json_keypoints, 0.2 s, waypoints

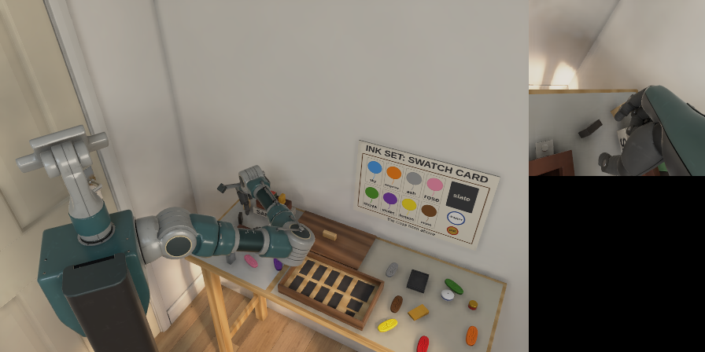R 481 -430 84, -5 0 -100, 100 1 -5, 32, tips 15 14 124, 15 79 125, 7 43 74, -10 41 66, -21 39 60. Base. Camera -741 -184 1177, 76 -21 -61, -31 -95 -6
{"arm": {"points": [487.5, -430.2, 203.5, 455.3, -430.3, 85.1, 506.9, -429.9, 82.3], "thumb": [15.2, 14.4, 124.0], "index": [15.5, 79.2, 125.5], "middle": [6.6, 43.0, 73.8], "ring": [-9.8, 40.5, 65.8], "little": [-20.9, 39.2, 59.5]}, "base": [0.0, 0.0, 0.000]}

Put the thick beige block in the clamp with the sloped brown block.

{"arm": {"points": [509.1, -412.5, 201.6, 475.9, -426.9, 84.3, 527.4, -431.8, 81.7], "thumb": [15.3, 15.2, 124.0], "index": [15.5, 79.4, 125.5], "middle": [6.6, 43.0, 74.0], "ring": [-9.8, 40.5, 64.9], "little": [-21.5, 39.3, 59.0]}}
